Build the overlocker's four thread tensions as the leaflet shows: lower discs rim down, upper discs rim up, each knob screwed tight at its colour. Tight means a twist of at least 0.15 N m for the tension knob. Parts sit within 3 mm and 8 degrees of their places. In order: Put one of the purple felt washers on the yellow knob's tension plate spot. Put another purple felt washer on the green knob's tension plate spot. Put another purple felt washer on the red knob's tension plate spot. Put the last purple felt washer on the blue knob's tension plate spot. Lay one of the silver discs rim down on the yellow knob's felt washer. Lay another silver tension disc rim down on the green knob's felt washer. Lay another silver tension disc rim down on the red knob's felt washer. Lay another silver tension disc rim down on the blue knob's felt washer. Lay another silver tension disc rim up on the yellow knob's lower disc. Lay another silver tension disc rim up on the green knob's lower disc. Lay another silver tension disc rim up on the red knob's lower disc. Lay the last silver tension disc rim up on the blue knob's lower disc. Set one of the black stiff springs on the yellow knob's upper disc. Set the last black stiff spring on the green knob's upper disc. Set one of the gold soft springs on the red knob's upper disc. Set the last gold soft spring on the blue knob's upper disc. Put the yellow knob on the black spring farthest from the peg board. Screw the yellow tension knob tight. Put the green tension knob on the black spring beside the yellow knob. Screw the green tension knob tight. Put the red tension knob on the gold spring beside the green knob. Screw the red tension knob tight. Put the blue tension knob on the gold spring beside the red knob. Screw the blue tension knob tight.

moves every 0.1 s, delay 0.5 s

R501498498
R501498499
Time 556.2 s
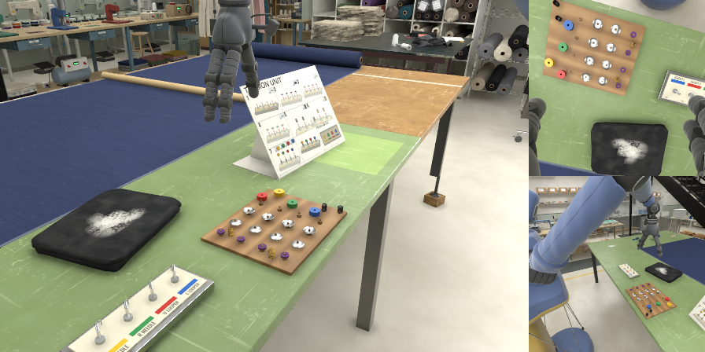C526 R485555465500600500466500406152t500408677i515590678m485590678e594457485

hold
R501499500 B500501500
R502499501 B500502500
R502499501 B500503500
R502498501 B500504500
R502498502 B500504500
R503498502 B500505500
R503499503 B500505500
R503499504 B501506500
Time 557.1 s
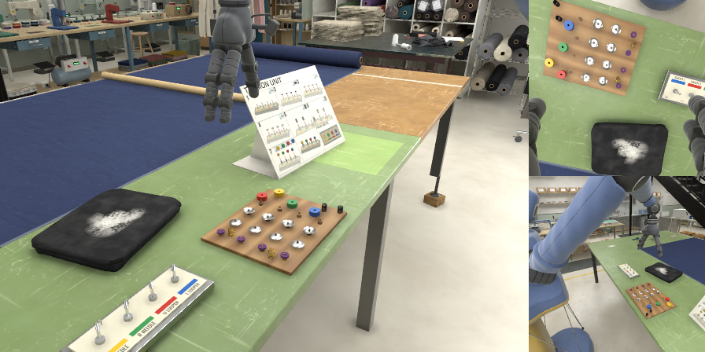C526 R485555466500600500466500406152t500408677i515590678m485590678e594457484

R503498505 B501507500
R503498505 B500507500
R504498505 B500507500
R504499506 B500508500
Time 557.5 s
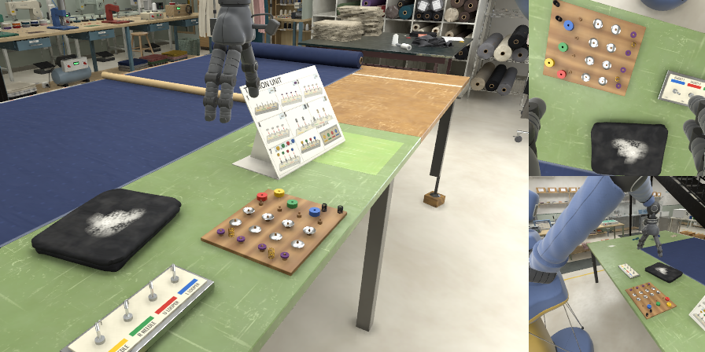C526 R485555465500600500466500406152t500408677i515590678m485590678e594457483

R504499507 B500509500
R504499507 B500510500
R504498507 B501511500
R504498507 B501511500
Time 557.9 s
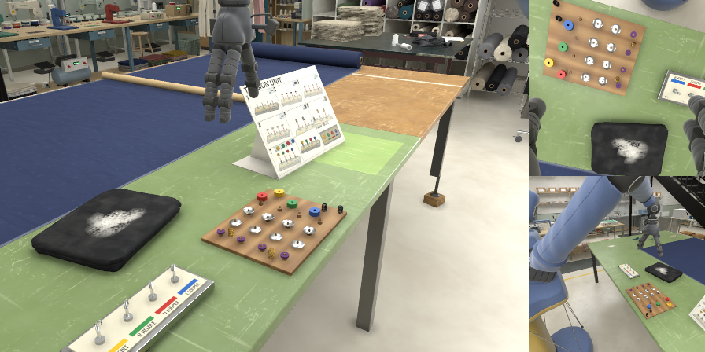C526 R485555465500600500466500406152t500408677i515590678m485590678e594458481

R505498509 B500511500
R506498510 B500511500
R506498510 B501512500
R505498510 B501513500
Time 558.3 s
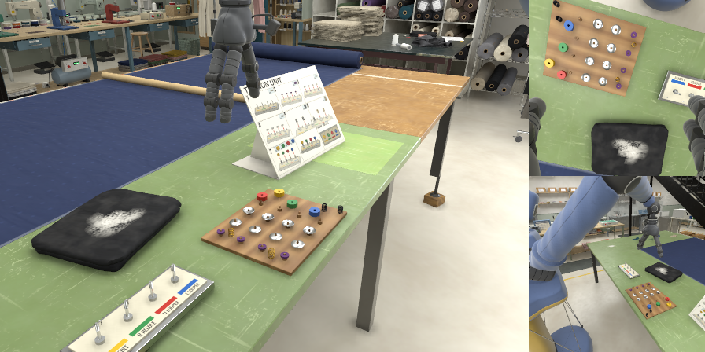C526 R485556466500600500466500406152t500408677i515590678m485590678e595458479

R505499510 B500514500
R506499510e504507506 B500514500
R507498511e504507507 B501514500
R506498512 B501514500
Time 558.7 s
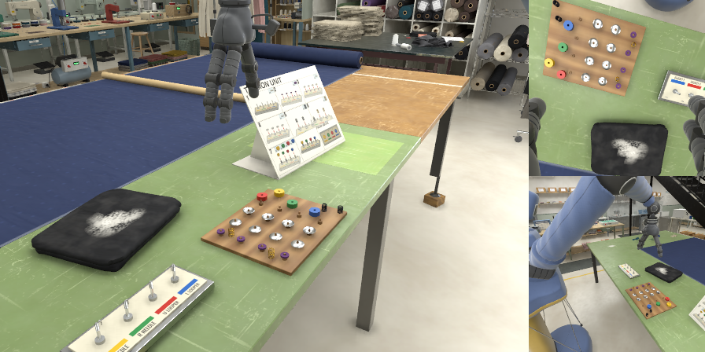C526 R485555465500600500466500406152t500408677i515590678m485590678e595459475

R506499512 B500515500
R507499512 B500516500
R507497512 B501516500
R506497512 B501516500
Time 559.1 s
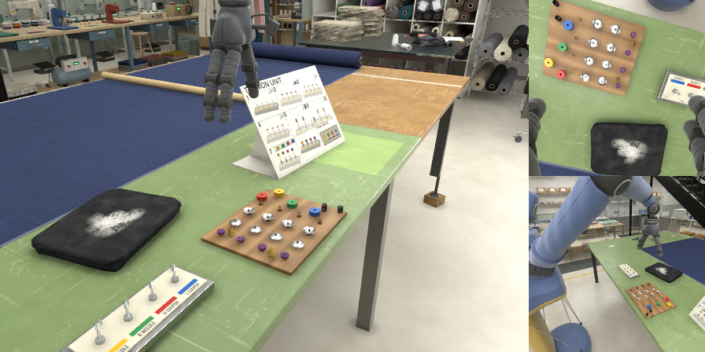C526 R485555465500600500466500406152t500408677i515590678m485590678e595460471

R506499513 B500516500
R507499514 B500516500
R508498513 B501516500
R508499514 B501517500
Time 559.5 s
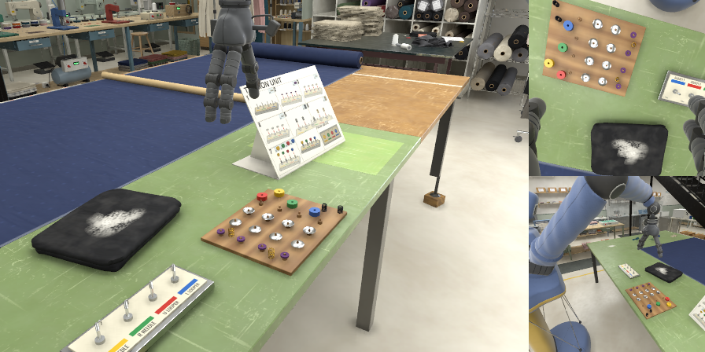C526 R485556465500600500466500406152t500408677i515590678m485590678e596461467

R507499514 B501518500
R506498513 B501517501
R507498514 B500517500
R508499515e503507506 B500518500
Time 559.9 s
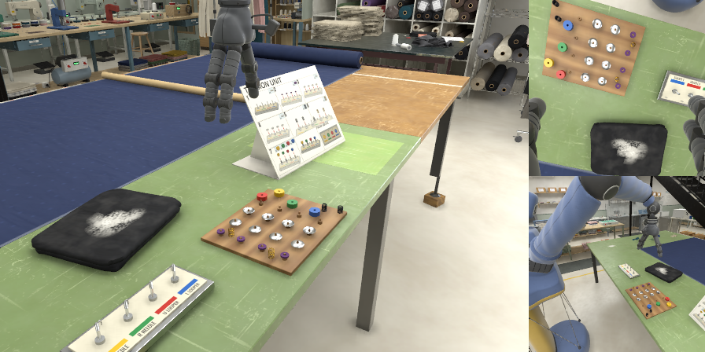C526 R485555465500600500466500406152t500408677i515590678m485590678e595461462

R509498515 B501518500
R507498514 B501518500
R507499515 B501518500
R507498515 B501518500
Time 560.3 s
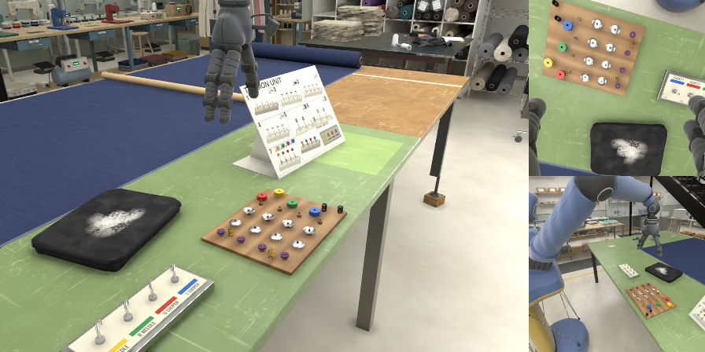C526 R484555465500600500466500406152t500408677i515590678m485590678e595462456

R508498515 B500518500
R508498515 B500518500
R507498514 B501518500
R507498515 B501518500
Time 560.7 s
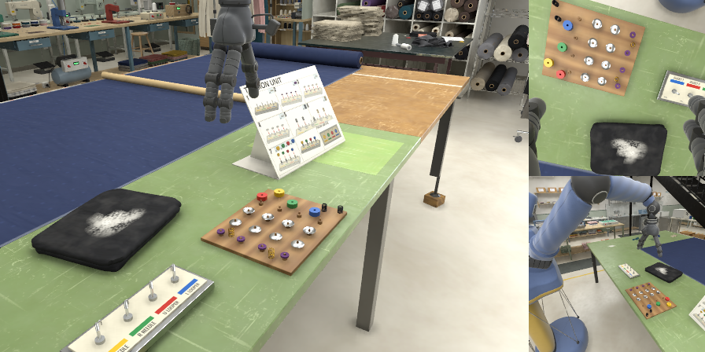C526 R485556465500600500466500406152t500408677i515590678m485590678e594464451

R507499514 B501518500
R507498514 B501518500
R507498514 B500518500
R507498514 B500517500
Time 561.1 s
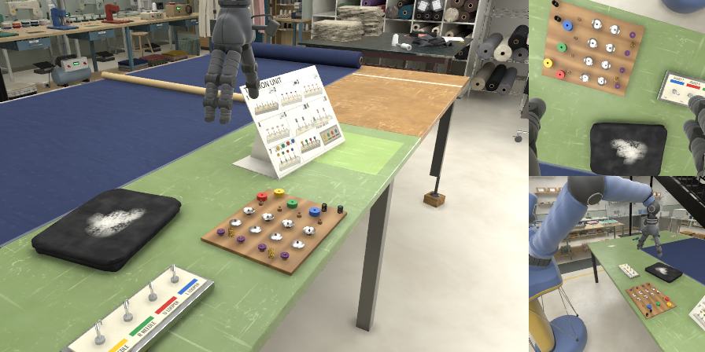C526 R485555465500600500466500406152t500408677i515590678m485590678e593465444

R508498514 B501517500
R507498514 B501517500
R507499514 B501517500
R507498513 B500516500
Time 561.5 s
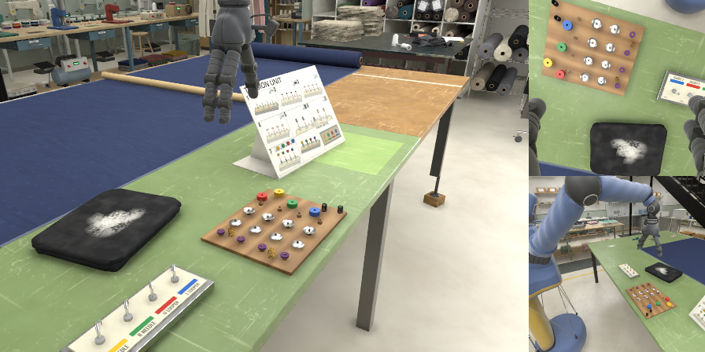C526 R484555465500600500466500406152t500408677i515590678m485590678e592465438

R507498513 B500516500
R507498512 B501516501
R507498512 B501516500
R506499512 B500515500
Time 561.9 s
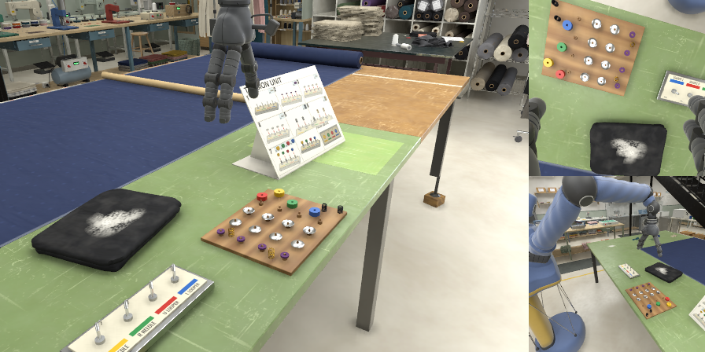C526 R484555465500600500466500406152t500408677i515590678m485590678e590466431

R506498512 B500515500
R507498511 B501514500
R506498510 B501514500
R505498511 B501513500
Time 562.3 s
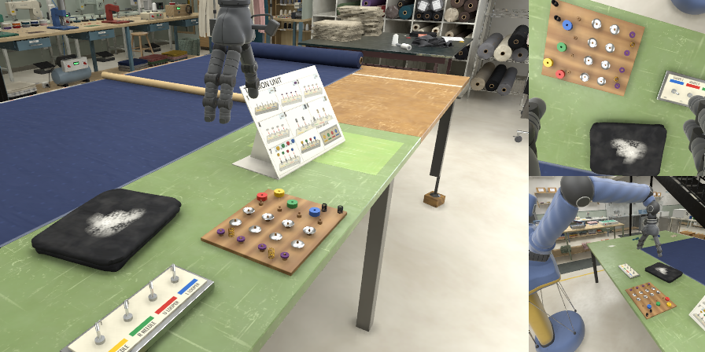C526 R484555465500600500467500406152t500408677i515590678m485590678e588466425

R505498510 B500513500
R506498510 B500513500
R506498509 B500512500
R505498508 B501511500
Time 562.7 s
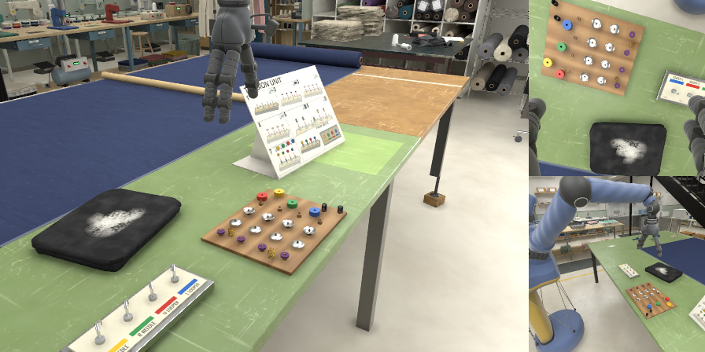C526 R484555465500600500467500406152t500408677i515590678m485590678e586467420

R505499508 B501511500
R504499508 B500511500
R504498507 B500510500
R505498507 B500509500
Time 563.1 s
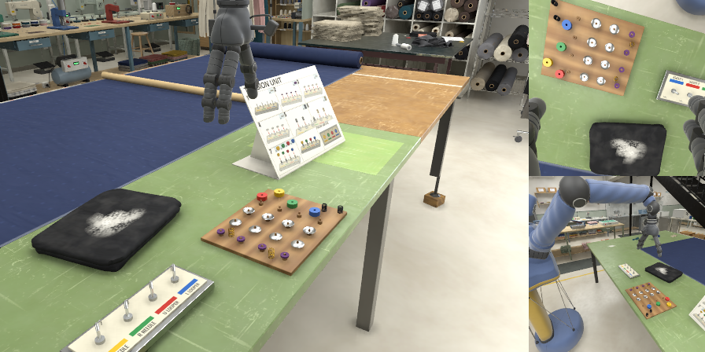C526 R484556464500600500467500406152t500408677i515590678m485590678e584467415

R505498506 B500509500
R504499506 B501508500
R503498505 B501507500
R503498505 B500507500
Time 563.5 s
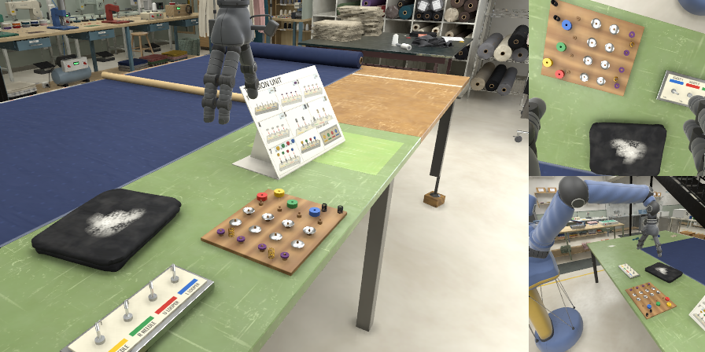C526 R484556464500600500467500406152t500408677i515590678m485590678e581467411

R503498504 B500507500
R503498503 B500506500
R502498502 B500505500
R503499502 B500504500
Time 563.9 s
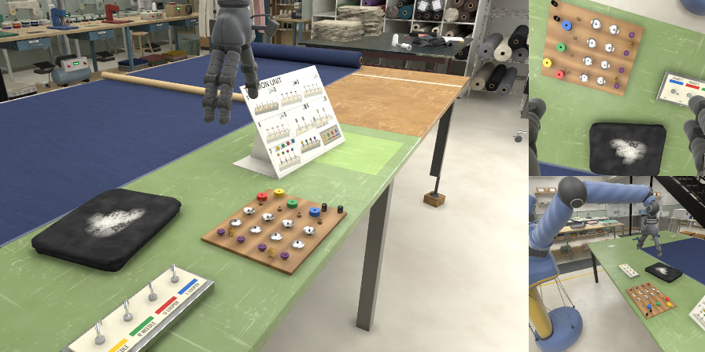C526 R484555464500600500467500406152t500408677i515590678m485590678e580468407

R502498502 B500503500
R502498502 B500503500
B500503500
R502498499
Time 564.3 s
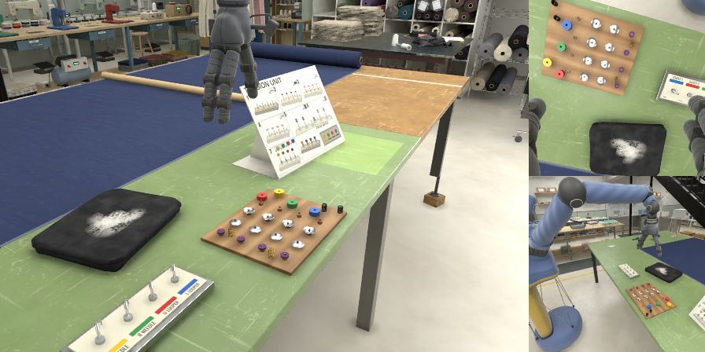C526 R484555464500600500467500406152t500408677i515590678m485590678e578468405

hold
hold
hold
hold
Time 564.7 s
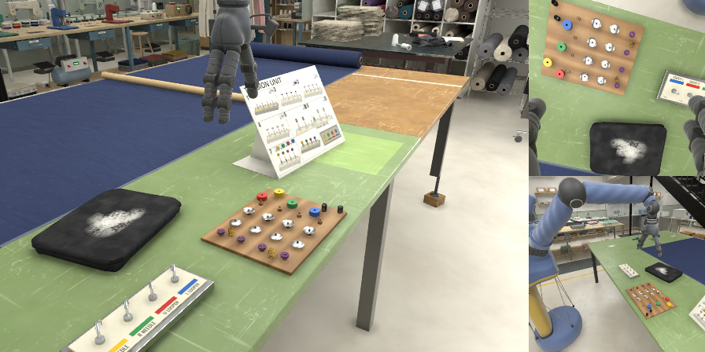C526 R484555465500600500466500406152t500408677i515590678m485590678e577468403

hold
R501498498
hold
hold
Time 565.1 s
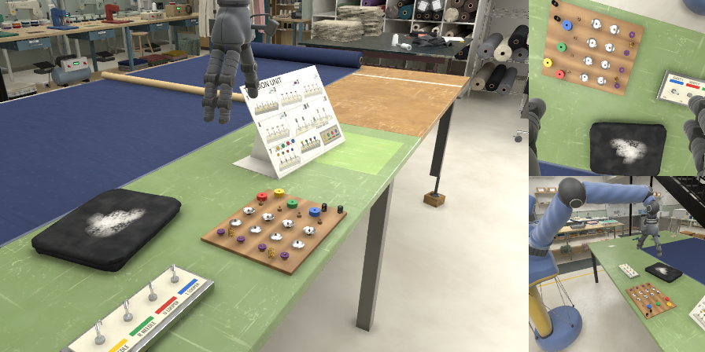C526 R484555464500600500466500406152t500408677i515590678m485590678e577468403

hold
hold
hold
hold
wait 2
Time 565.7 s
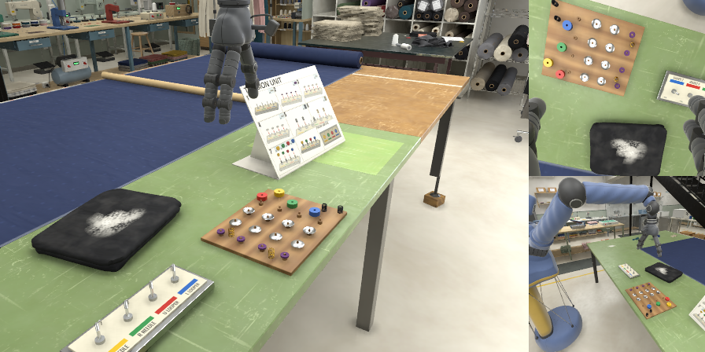C526 R484556464500600500466500406152t500408677i515590678m485590678e577468403

R505507495500498500500t500505500i500495500m500495500e502501501
R509517492500496500500t500512500i500488500m500488500e509499500
R513524489500494500500e513497499
R514527488500494500500t500510499i500490499m500490499e514495497
R515528487500494501500t500508499i500489499m500490499e514498499
R515529488500493501500t500507500i500489500m500489500e516506504
R515530488500493501500t500506500i500488500m500488500e518513510
R515529488500493500500t500506500i500487500m500487500e517516512
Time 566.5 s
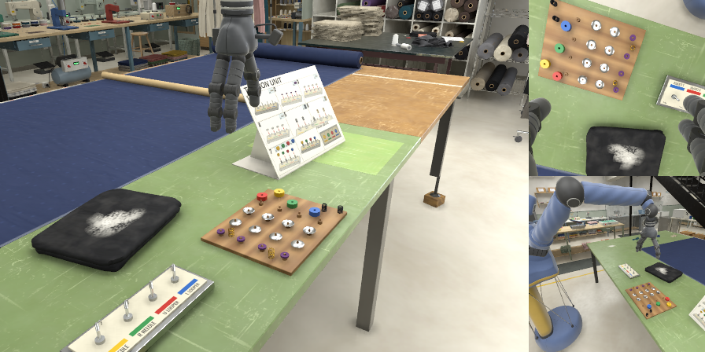C526 R487561463500600500470500405143t500416677i515582679m485582679e580467403

R515529487500492500500t500507500i500488500m500488500e516517511
R515530487500492500500t500508500i500488500m500488500
R515529488500493500500t500508500i500488500m500488500
R514528488500493500500t500509500i500488496m500488497
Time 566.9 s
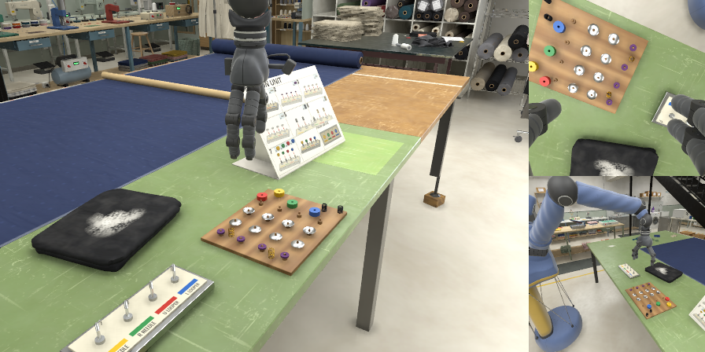C526 R493574458500600500480500402120t500426677i515569678m485569678e587465402

R515530487500492500500t500509500i500488491m500488491
R515530488500492500500t500510500i500487484m500487485
R514530489500492500500t500510500i500488486m500488485
R513531489500492500500t500511496i500489491m500489491
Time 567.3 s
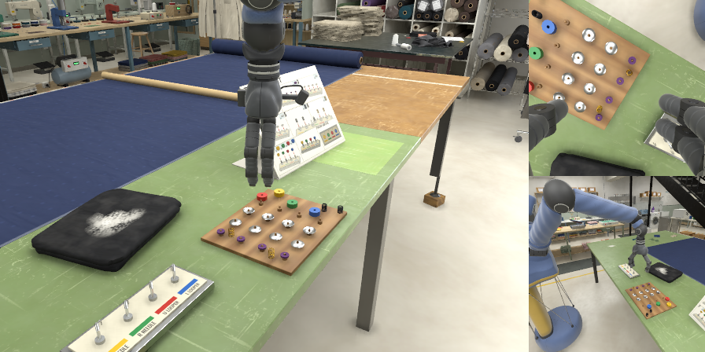C526 R499588454500600500491500400098t500435677i515554678m485555678e595471406

R510530490500493501500t500512490i500490497m500490496
R509530492500493500500t500512485i500490499m500491499
R506525494500493500500t500512485i500494499m500494499
R504518496500493500500t500510491i500494500m500494500
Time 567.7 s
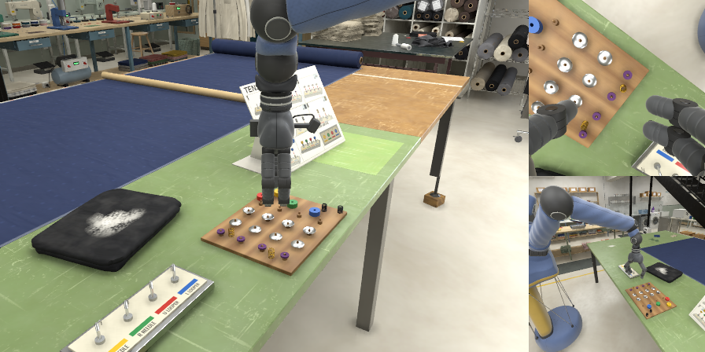C526 R505601449500600500503500400070t500446677i515537666m485538667e602477409

R503513497500494500500t500508496i500496500m500495500
R503512497500494500500t500506499
R502512498500494501500t500505500
R502511498500495501500t500507500
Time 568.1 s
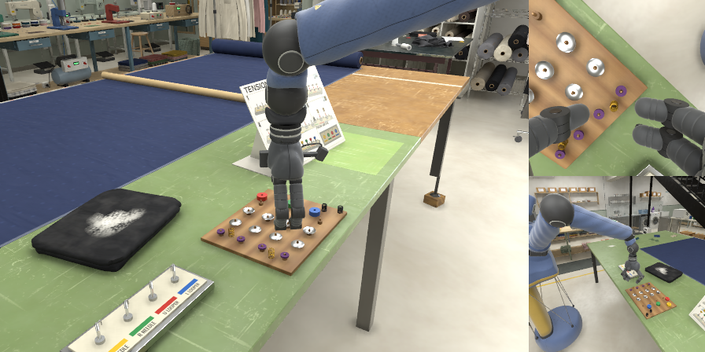C526 R509615446500600500514500401042t500461665i515525660m485526660e605484412

R501511498500497500500t500503499i500498499m500499499
R501511498t500506498i500495498m500495498
R500511499t500501500i500499500m500499500
R501510499t500504499i500497499m500497499
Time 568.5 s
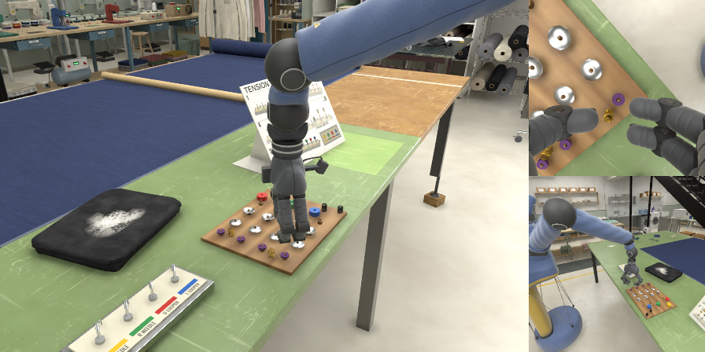C526 R510622445500600500523500403028t500471658i515521660m485521660e604486414

R501505499t500501501i500503501m500503501
hold
hold
R501498498
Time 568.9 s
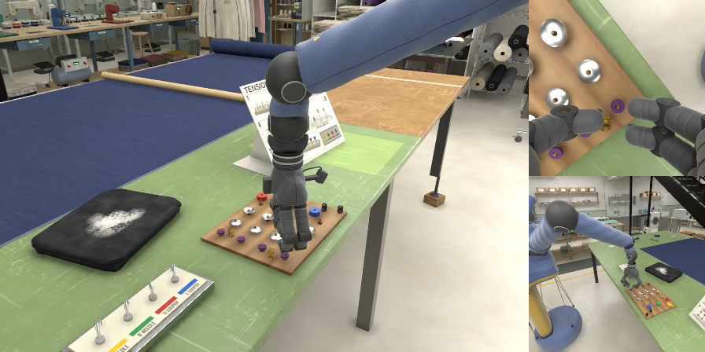C526 R510627445500600500527500404019t500477657i515518659m485518659e603489415

hold
hold
hold
R501497498
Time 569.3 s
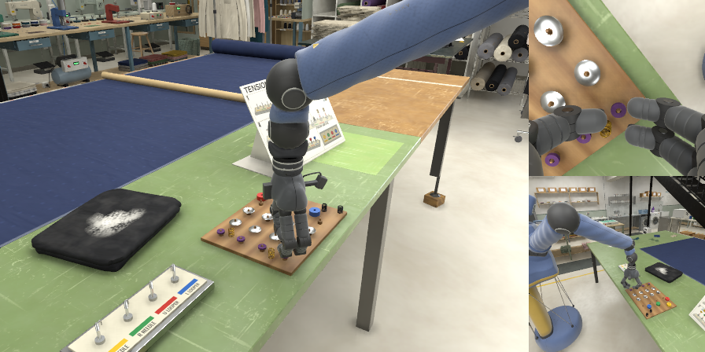C526 R510630445500600500527500404019t500478658i515520660m485520660e603491416

hold
hold
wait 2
R500500499
R499502499
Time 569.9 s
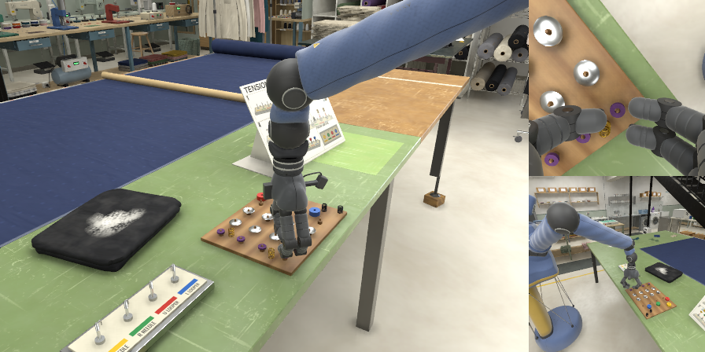C526 R510630445500600500527500404020t500478658i515520660m485521660e603491416

R499503499
R499503499
R499503499
R500503499
R500504499
R500504499
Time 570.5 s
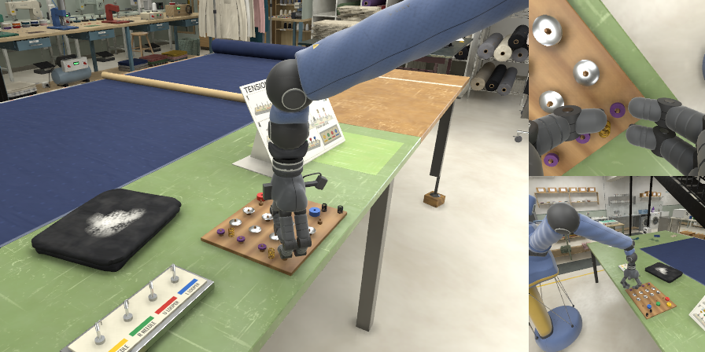C526 R510630445500600500527500404020t500478658i515520660m485521660e603491416

R500503499
R500503498
R501503498
R501503499
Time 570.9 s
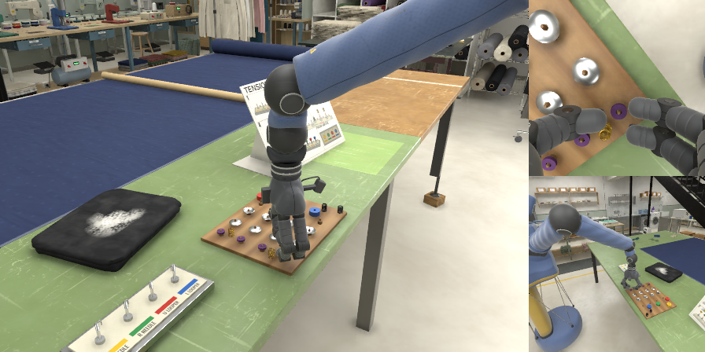C526 R510632445500600500527500404020t500478658i515520660m485521660e602492416

R501503499
R501502499
R501502498
R500501498
